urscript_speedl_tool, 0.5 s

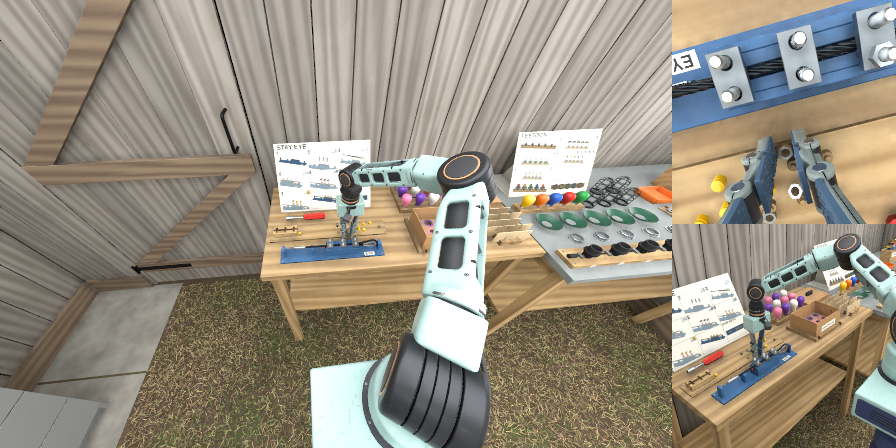R 49 695 609, -1 100 1, -99 -1 -11, 19. Base. Camera 725, 0 73 69, 100 0 0

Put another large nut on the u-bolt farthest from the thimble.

speedl(in_tool([0.000, 0.000, 0.001, 0.00, 0.00, 0.00]), a=5)
rq_move(255)
set_base([0.000, 0.000, 0.000])
